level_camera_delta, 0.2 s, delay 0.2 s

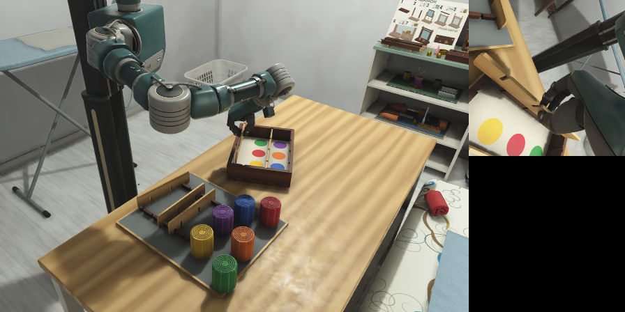R 46 576 979, 9 96 25, -99 6 14, 0, tips 16 41 123, 22 55 122, 5 55 121, -10 40 66, -21 39 59. Base. Camera 689, 2 56 83, 100 -4 0

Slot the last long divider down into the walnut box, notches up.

R523509529499493498500t502519492i499490496m500492497r500500500l500500500 B500500500
